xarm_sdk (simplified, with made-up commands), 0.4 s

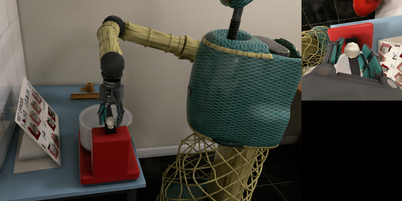R 573 255 289, 0 -1 -100, 96 -27 0, 53. Base. Camera 563 1140 861, -14 -87 -47, -99 10 9
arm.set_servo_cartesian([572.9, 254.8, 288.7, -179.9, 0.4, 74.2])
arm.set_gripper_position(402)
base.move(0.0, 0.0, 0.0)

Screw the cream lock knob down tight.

arm.set_servo_cartesian([572.6, 254.6, 288.3, -179.9, 0.4, 74.5])
arm.set_gripper_position(260)
